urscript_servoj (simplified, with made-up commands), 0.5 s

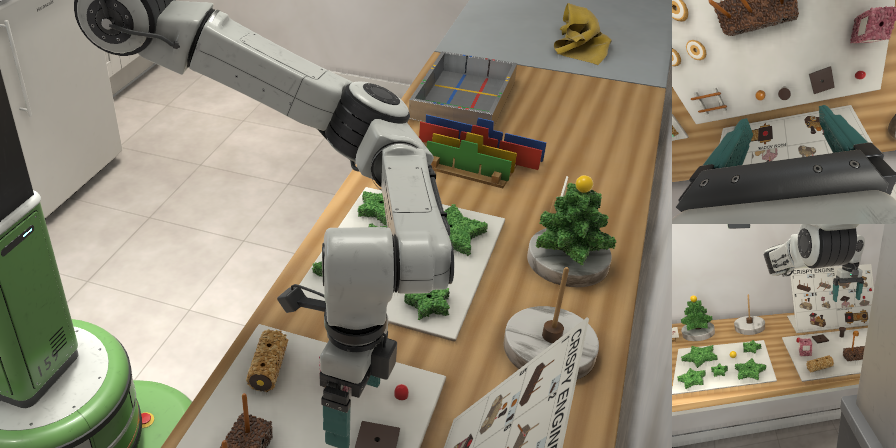R joints -12 68 80 82 -67 -96 -66, 781 -274 203, 0 0 -100, 0 100 0, 94. Torso joints 602. Base. Camera 1015 -896 971, -31 74 -60, 92 38 0
servoj([-0.2180, 1.1839, 1.4015, 1.4275, -1.1625, -1.6721, -1.1554])
rq_move(0)
set_torso([0.602])
set_base([0.000, 0.000, 0.0000])

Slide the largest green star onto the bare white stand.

servoj([-0.2193, 1.1839, 1.4017, 1.4292, -1.1623, -1.6722, -1.1556])
set_base([0.024, -0.013, 0.0211])
